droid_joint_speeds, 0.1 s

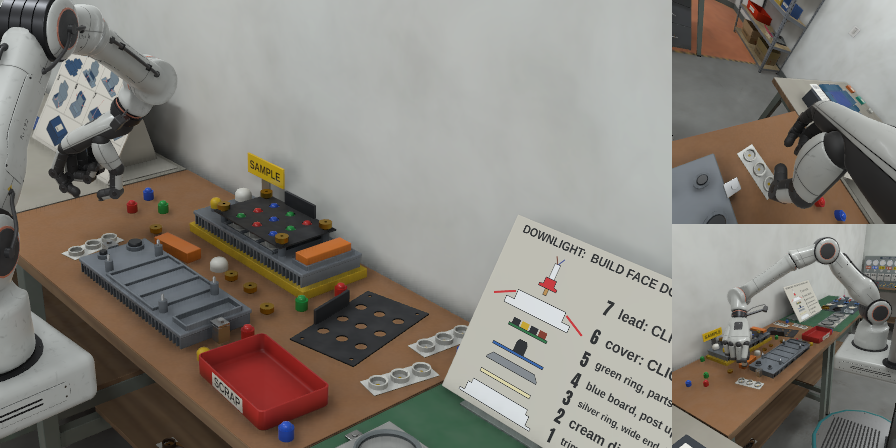R joints -31 37 85 20 78 -132, 496 421 106, -3 1 -100, -51 86 2, 20, tips 24 37 155, 24 96 156, 9 62 106, -14 57 94, -30 55 85. Torso joints 502. Base. Camera -459 -1275 909, 64 65 -41, 72 -69 1

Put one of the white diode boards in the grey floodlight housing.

[-0.08, 0.43, -0.25, -0.01, -0.03, -0.26, 0.85, 0.000, 0.000, 0.000, 0.000, 0.000, 0.000, 0.000, 0.000, 0.000, 0.000, 0.000, 0.000, 0.000, 0.000, 0.000, 0.001, 0.000, 0.000, 0.00]
